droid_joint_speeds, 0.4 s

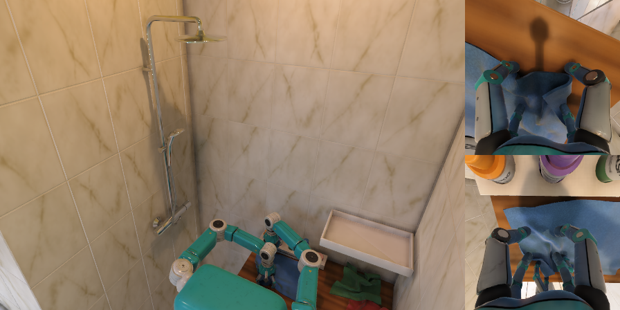R joints 98 16 -66 60 -91 97 18, 522 19 87, 0 1 -100, -70 -71 -1, 52, tips 0 -33 123, 33 0 123, 0 33 123, -33 0 123. L joints 93 22 -75 99 -92 88 -110, 375 -20 16, 1 1 -100, -90 43 -1, 93, tips 0 52 123, 53 0 123, 0 -54 123, -53 0 123. Torso joints 331. Base. Camera -615 -357 1357, 77 42 -49, 47 -88 0

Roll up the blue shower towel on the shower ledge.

[0.00, 0.00, 0.00, 0.00, 0.00, 0.00, 0.00, 0.58, 0.000, 0.000, 0.000, 0.000, 0.000, 0.000, 0.000, 0.000, 0.000, 0.000, 0.000, 0.000, 0.05, 0.02, 0.05, 0.00, 0.06, 0.04, 0.00, 0.38, 0.000, -0.004, -0.001, -0.026, 0.000, -0.004, 0.000, 0.026, -0.004, 0.023, 0.000, -0.004, 0.000, 0.000, 0.000, 0.000]
